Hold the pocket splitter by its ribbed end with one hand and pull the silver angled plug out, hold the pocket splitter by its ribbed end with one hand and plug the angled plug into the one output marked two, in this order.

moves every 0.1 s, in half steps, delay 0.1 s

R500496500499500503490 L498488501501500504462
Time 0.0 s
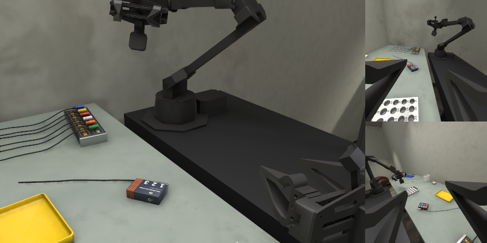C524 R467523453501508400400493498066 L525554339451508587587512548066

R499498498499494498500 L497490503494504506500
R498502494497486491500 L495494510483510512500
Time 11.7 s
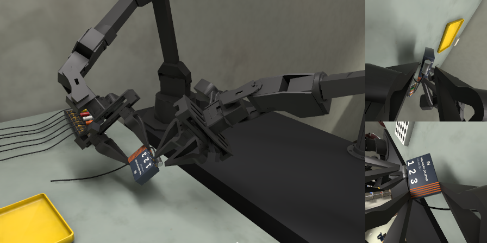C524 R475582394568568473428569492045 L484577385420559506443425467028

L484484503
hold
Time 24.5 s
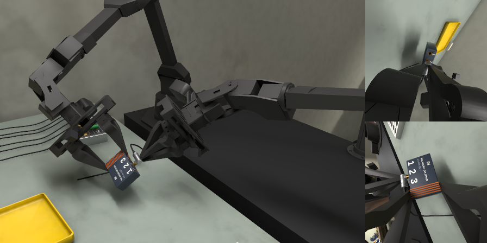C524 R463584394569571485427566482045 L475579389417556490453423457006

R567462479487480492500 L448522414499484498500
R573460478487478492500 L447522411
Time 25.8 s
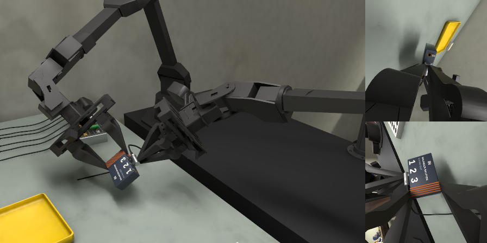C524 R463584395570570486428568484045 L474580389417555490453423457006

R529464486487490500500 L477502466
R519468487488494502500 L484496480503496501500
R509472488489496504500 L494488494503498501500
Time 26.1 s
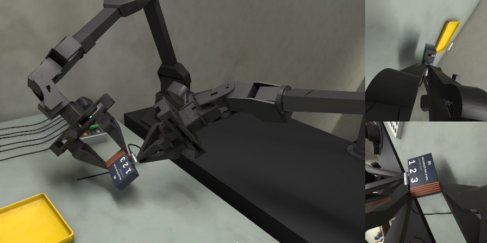C524 R463584395570570486428568484045 L473580389417555490453422458006

R507472489 L495488498
hold
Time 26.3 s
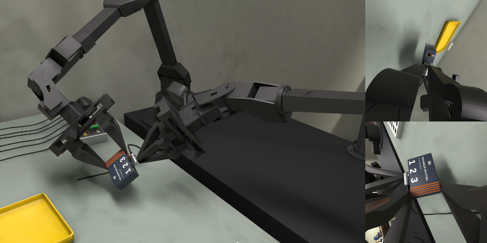C524 R463584395570570486428568484045 L473580389417555490453422457006

hold
L504458501504500505500
L516432503505500509500
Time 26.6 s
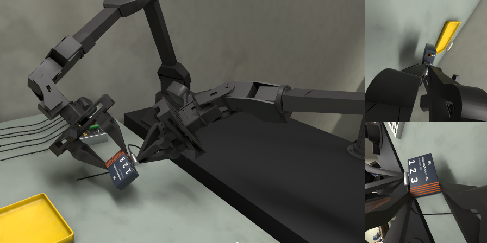C524 R463584395570570486428568483045 L473580389417555490453423457006

R505474490487492507500 L538410510
R503476490481486511500 L557390518507500508539
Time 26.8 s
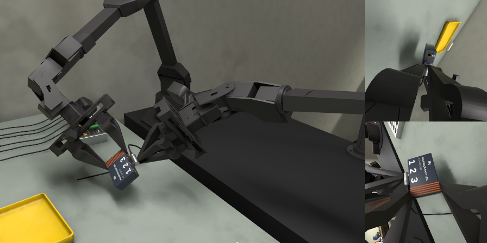C524 R464584394570570486428567483045 L474580389417555490453422458006

R505480490469472515500 L572372523
R513484489458458519500 L578372523
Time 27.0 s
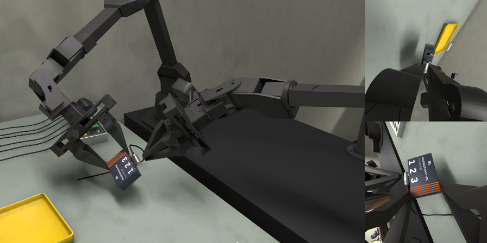C524 R464584394569571486428566479045 L477577389418556489453422457014

R521486488450448522500 L576378518
R525488487449442522500 L565384511
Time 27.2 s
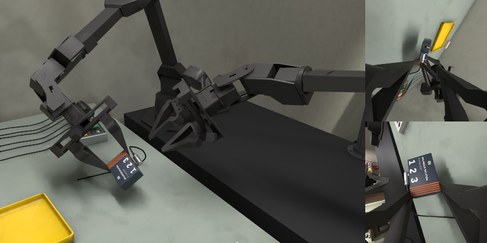C524 R464585394568572487429561466045 L484571392417555490453423457045

R524490485447442523500 L549396506
R521494486447442523500 L535412503
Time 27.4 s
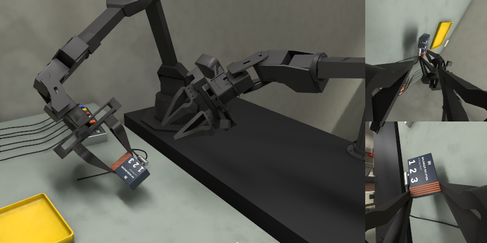C524 R466586393566574488433552447045 L489565393417555490453422458045

R521508486449444522500 L521430499
R519522489452446519500
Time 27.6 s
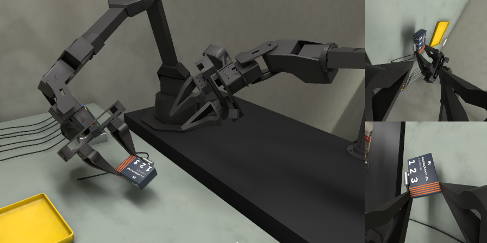C524 R468587392565575488441540429045 L492561394417555490454422458045

R519532487457454517500
R515538488466464512500
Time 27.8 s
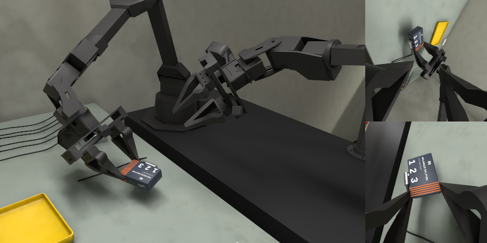C524 R470589392563577488452526416045 L493560394417555490454422458045

R509542490477478508500
R507536491
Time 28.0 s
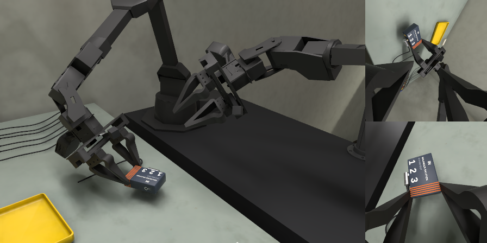C524 R471592391561578487462515409045 L493560394417555490454422458045

R504524492
R504514494
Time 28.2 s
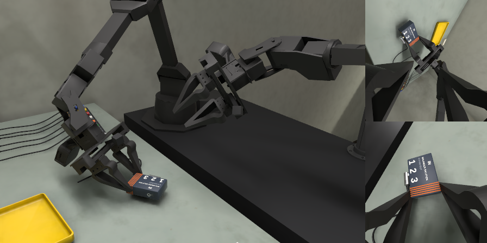C524 R471595391560579487466511407045 L493560394417555490454422458045

R503504497497500499500
R503500497
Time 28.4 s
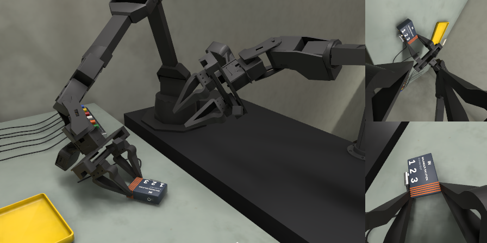C524 R471598390560579487466510406045 L493560394417555490454422458045

hold
hold
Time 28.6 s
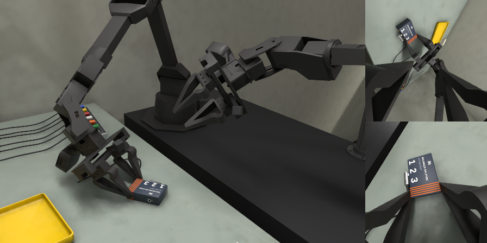C524 R471599390560579487467510406045 L493560394417555490454422458045

R500486494
R499480492496502501512
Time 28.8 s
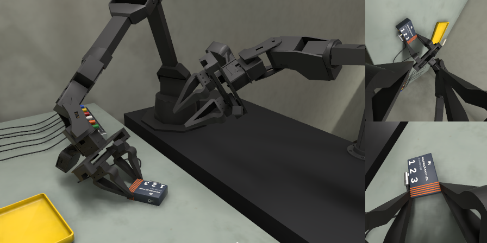C524 R471599390560579487467510406044 L493560394417555490454422458045

R499478490
R499478490
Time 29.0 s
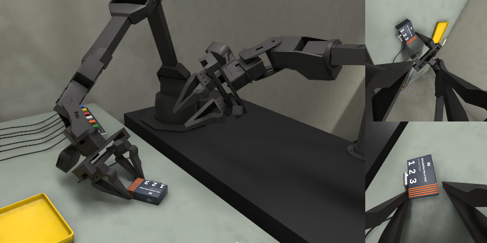C524 R472599390561578487466511406056 L493560394417555490454422458045

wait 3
R499464492
R498446494495500504500
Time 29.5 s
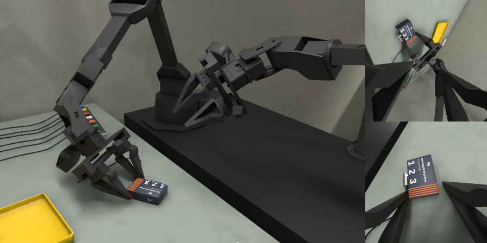C524 R472599390561578487466511407056 L493560394417555490454422458045

R497418497
R497390503
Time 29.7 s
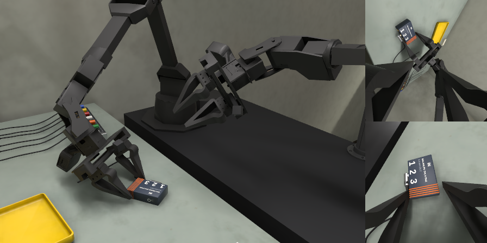C524 R472598391561578488466512407056 L493560394417555490454422458045

R502382516
R506386534492500503500
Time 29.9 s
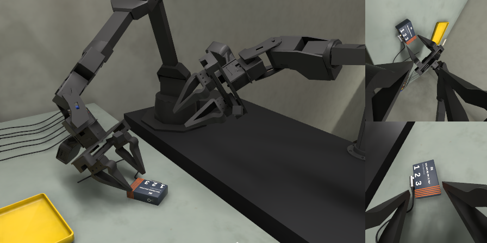C524 R472593391561579488465512407056 L493560394417555490454422458045

R505400545
R505416551
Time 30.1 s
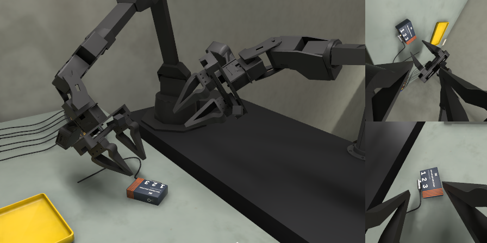C524 R472585393560579487466511407056 L493560394417555490454422458045

R505436545494498502500
R506452534
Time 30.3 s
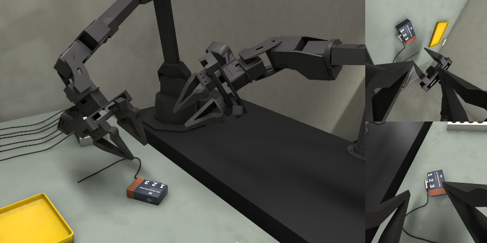C524 R473579397560579487466511407056 L493560394417555490454422458045

R505466521
R503474509494498502500
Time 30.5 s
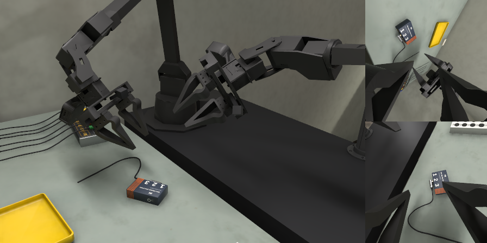C524 R473576400560579487466510406056 L493560394417555490454422458045

hold
hold
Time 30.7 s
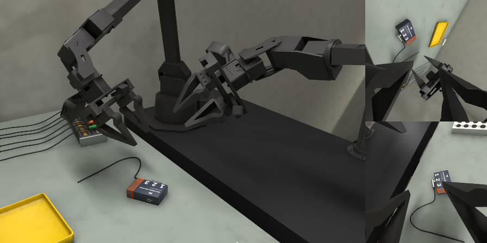C524 R474575401560579487467510406056 L493560394417555490454422458045

R501482502
hold
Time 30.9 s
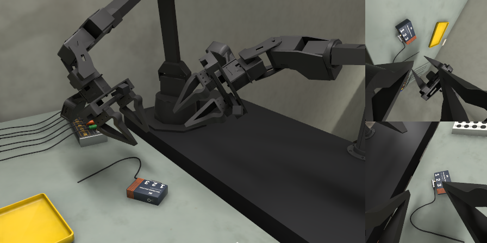C524 R474575401560579487467510406056 L493560394417555490454422458045

hold
hold
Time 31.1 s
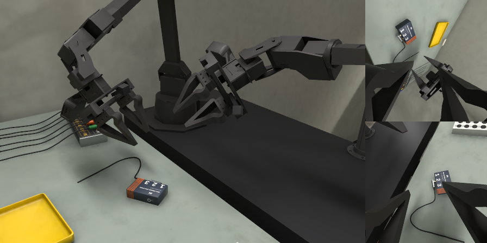C524 R474575401560579487467510406056 L493560394417555490454422458045

hold
hold
